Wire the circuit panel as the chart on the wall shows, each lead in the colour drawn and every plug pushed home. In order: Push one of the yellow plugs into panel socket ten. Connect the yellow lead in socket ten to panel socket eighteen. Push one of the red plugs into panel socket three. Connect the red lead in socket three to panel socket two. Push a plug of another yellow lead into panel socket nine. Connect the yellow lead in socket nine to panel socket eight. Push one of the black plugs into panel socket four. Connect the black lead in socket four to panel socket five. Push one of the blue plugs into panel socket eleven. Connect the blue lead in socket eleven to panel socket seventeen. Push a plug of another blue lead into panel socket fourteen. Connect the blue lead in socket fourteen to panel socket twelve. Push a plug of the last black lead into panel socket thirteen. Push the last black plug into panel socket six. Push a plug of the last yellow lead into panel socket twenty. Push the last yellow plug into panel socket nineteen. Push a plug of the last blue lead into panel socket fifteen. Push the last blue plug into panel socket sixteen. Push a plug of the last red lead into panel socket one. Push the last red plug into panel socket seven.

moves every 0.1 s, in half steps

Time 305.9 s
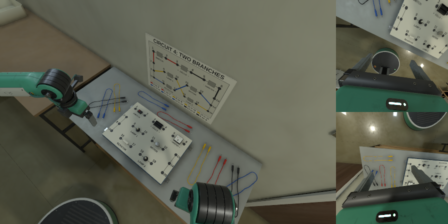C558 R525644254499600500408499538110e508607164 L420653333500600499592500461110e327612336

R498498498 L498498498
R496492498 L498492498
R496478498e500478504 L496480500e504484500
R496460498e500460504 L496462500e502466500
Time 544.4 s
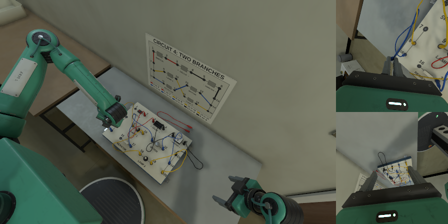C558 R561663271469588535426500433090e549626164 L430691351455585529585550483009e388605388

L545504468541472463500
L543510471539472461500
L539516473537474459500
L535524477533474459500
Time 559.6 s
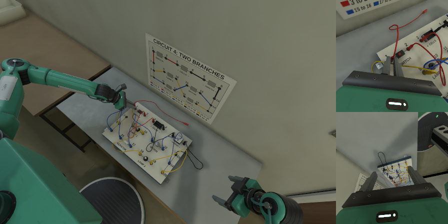C558 R561663271469588535426500433090e549626164 L461711391565575511518499402010e336642388

L502504500
L498504498
L496504498
hold
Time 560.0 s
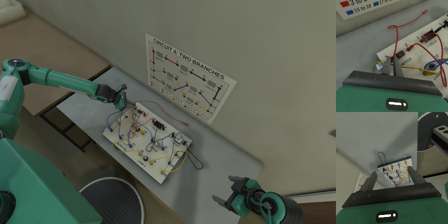C558 R561663271469588535426500433090e549626164 L461711391565575512518499402010e336642388

L498504498
hold
hold
hold
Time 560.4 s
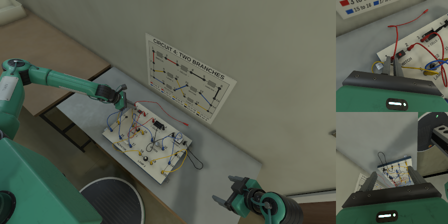C558 R561663271469588535426500433090e549626164 L461712391565575512518500402010e336642388

hold
hold
hold
hold
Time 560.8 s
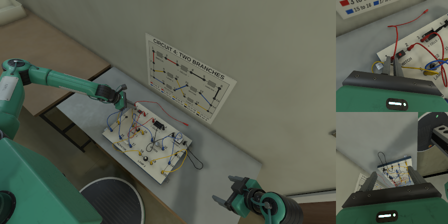C558 R561663271469588535426500433090e549626164 L461712391565575512518500402010e336642388

hold
L498508498500500494500
L500514500502500492500
L500518500502500494500
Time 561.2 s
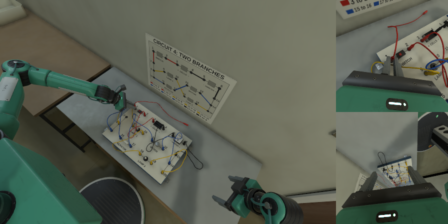C558 R561663271469588535426500433090e549626164 L461713391567573512518499402010e335644388

L500518500
L500520500500500502500
L500522500498500504500
hold
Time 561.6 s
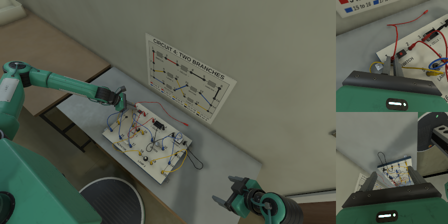C558 R561663271469588535426500433090e550626164 L462714391568572512518500402010e335645388

L500512500
L498504500500500502500
L496498500500500500500
L496496500500500498500
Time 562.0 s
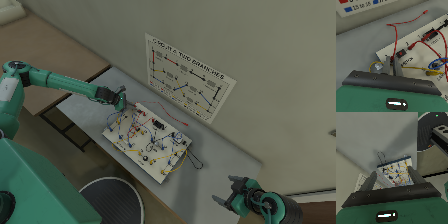C558 R561663271469588535426500433090e550626164 L462714391568572512518499402010e335645387

hold
hold
hold
L498496498500500500512
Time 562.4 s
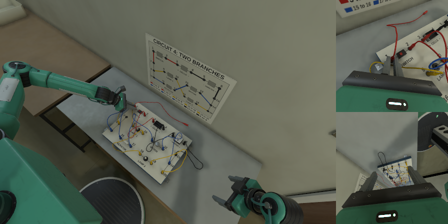C558 R561663271469588535426500433090e549626164 L462714391569572512518499402010e335645387

L498498498
hold
hold
hold
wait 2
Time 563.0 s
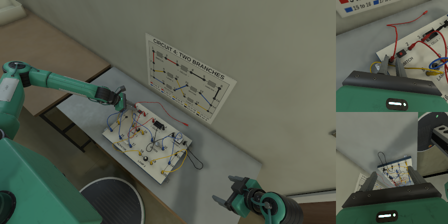C558 R561663271469588535426500433090e549626164 L461714391569572512518499402022e335645387

L480476497
L462452493498500498500
L450424492492494496500
L452410490484488497500e443454480
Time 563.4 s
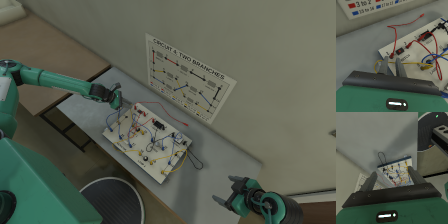C558 R561663271469588535426500433090e549626164 L455705390569571511519497402022e327640385

L466416491468478495500
L482432493456470493523
L496448494448466494500
L506454496446464494500
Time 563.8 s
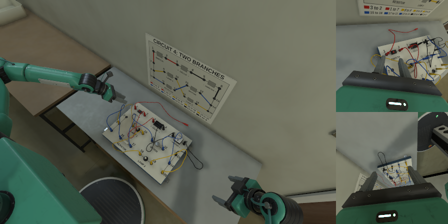C558 R561663271469588535426500433090e549626164 L451691389570571505537469413045e320635382

L516464493446464494500
L526472489448464496500
L538480487448464498500
L548486486448466500500
